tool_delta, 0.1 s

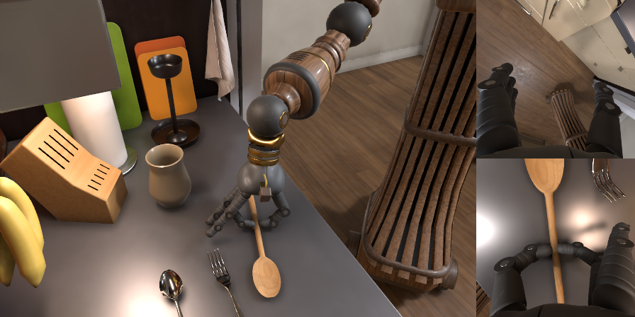R 22 583 497, -10 94 -32, -99 -13 -7, 6, tips 0 -14 128, 23 93 137, 0 10 130, -23 93 137. L 651 382 285, -29 95 -8, -83 -21 51, 126, tips 0 76 145, 23 -74 147, 0 -74 147, -23 -74 147. Camera 586, -1 63 78, 100 2 0

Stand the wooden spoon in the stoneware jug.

R503500494500500498494t500506497i500502498m500491495r500502498 L498499500500500500500
